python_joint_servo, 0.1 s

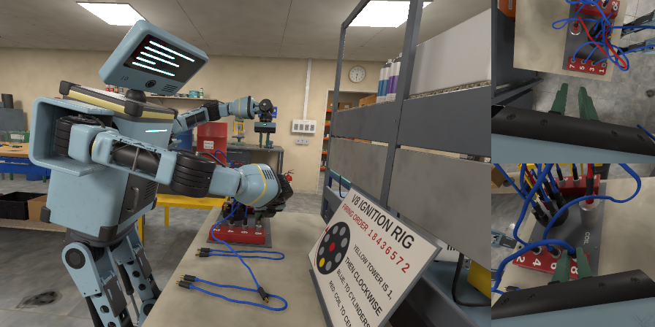R joints 92 14 -96 60 130 -64 -80, 518 33 111, -27 65 -71, 93 36 -2, 13. L joints 140 52 -123 71 -54 91 100, 517 401 351, -1 -26 -96, -100 7 -1, 21. Torso joints 493. Base. Camera 512 -855 455, -7 98 -16, 100 8 5
right.servo_j([1.614, 0.236, -1.673, 1.040, 2.275, -1.112, -1.391])
right.gripper.move(0.013)
left.servo_j([2.446, 0.908, -2.150, 1.238, -0.937, 1.594, 1.748])
left.gripper.move(0.021)
torso.move(0.493)
base.move(0.000, 0.000, 0.000)

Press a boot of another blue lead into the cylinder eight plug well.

right.servo_j([1.600, 0.222, -1.670, 1.013, 2.271, -1.115, -1.404])
right.gripper.move(0.000)
